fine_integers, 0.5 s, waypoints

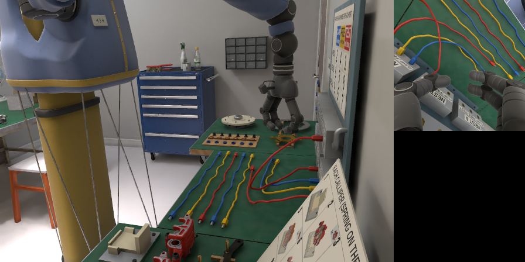R 859 -84 196, 0 0 -100, -75 66 0, 34, tips 0 -29 159, 15 28 160, -15 28 160. Base. Camera 1048 -1067 499, -42 86 -29, 90 43 -5
85901,-8374,19616,12922,-28614,20,3402,0,-2896,15861,1517,2751,15984,-1517,2761,15989,0,0,0

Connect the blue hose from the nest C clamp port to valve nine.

80044,6702,9272,21137,-23316,-46,3472,0,-2887,15863,1517,2801,15940,-1517,2772,15976,8,3,6
